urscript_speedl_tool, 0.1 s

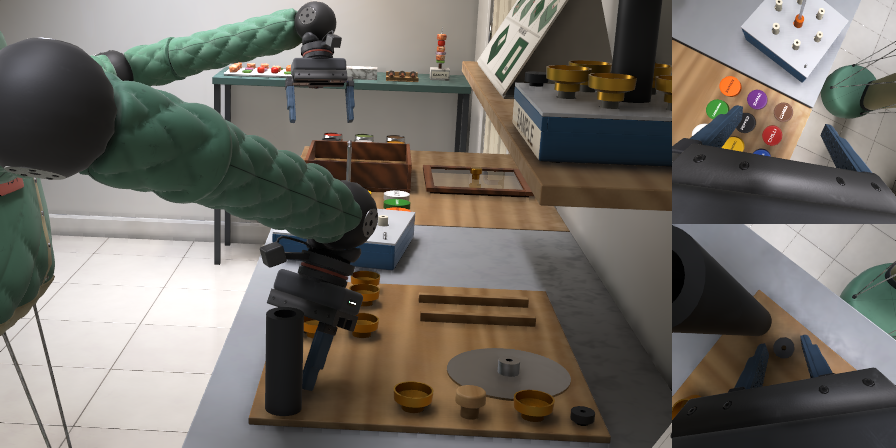R -40 518 1143, -28 90 -33, -76 1 65, 46. L -19 347 2046, 9 88 -47, -98 0 -19, 110. Base. Camera 547, 1 27 96, 100 -3 0

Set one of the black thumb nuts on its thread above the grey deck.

speedl(in_tool([0.003, -0.006, 0.002, 0.00, 0.00, 0.00]), a=5) # right
rq_move(223) # right
speedl(in_tool([0.000, 0.000, 0.000, 0.00, 0.00, 0.00]), a=5) # left
rq_move(0) # left
set_base([0.000, 0.000, 0.00])
